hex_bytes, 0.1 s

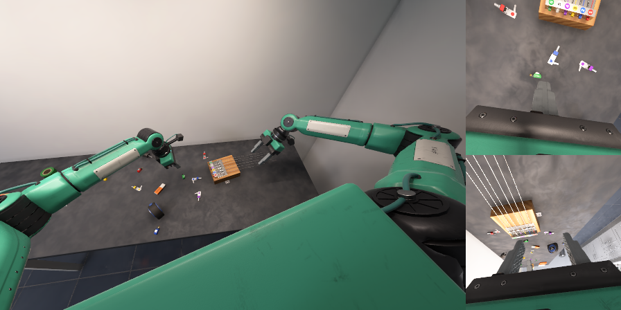R 117 581 451, -59 77 -24, 37 0 -93, 66. L -269 627 430, 21 97 8, 39 -1 -92, 0. Base. Head -22 51. Camera 760, 0 78 62, 100 0 0

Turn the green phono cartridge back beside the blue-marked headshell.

80080080080080080065D7DA7F07E87EF7D97F0FFF800800800800800
